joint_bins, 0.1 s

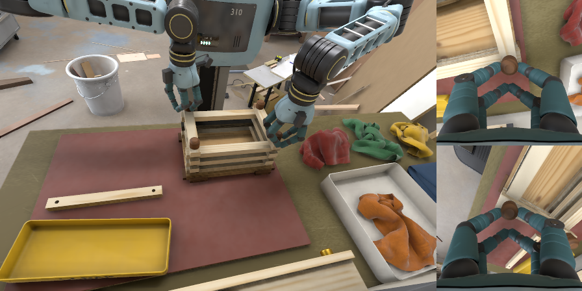R joints 113 51 -100 135 -74 86 -129, 322 -134 167, 0 0 -100, 85 52 0, 20, tips 18 -17 130, 19 18 131, -19 4 127, -19 -7 127. L joints 113 33 -108 100 -72 82 141, 466 109 166, 0 0 -100, 20 98 0, 20, tips 18 18 131, 19 -18 131, -19 -6 127, -19 5 127. Torso joints 662. Base. Camera 790 -162 551, -62 20 -76, 17 98 12

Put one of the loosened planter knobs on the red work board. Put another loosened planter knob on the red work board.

129 128 128 129 128 128 120 11 128 128 128 128 128 128 128 128 128 128 128 128 129 128 127 128 128 128 136 11 128 128 128 128 128 128 128 128 128 128 128 128 128 128 128 128
